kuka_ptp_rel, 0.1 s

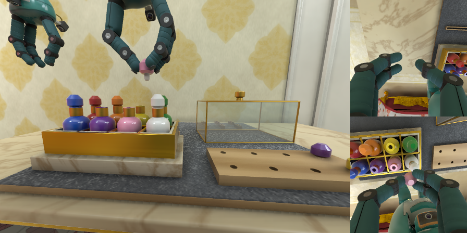R joints 150 32 -81 96 -59 93 7, 366 73 976, -1 -11 -99, -2 -99 11, 10, tips 0 -13 144, 12 14 146, -12 14 146. L joints 145 98 -89 99 -67 106 -56, 465 373 1021, 1 -1 -100, 0 -100 1, 22, tips 0 20 145, 12 -19 146, -12 -19 147. Torso joints 337. Base. Head 5 8. Camera 181 8 918, 99 9 -14, 9 -100 0

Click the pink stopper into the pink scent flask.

R: PTP_REL {A1 0.19, A2 -1.70, A3 -0.69, A4 -1.62, A5 -0.23, A6 -0.54, A7 -0.62}
R: GRIP(0.0)
L: PTP_REL {A1 -0.12, A2 0.06, A3 -0.07, A4 0.05, A5 -0.03, A6 -0.13, A7 -0.07}
L: GRIP(22.2)
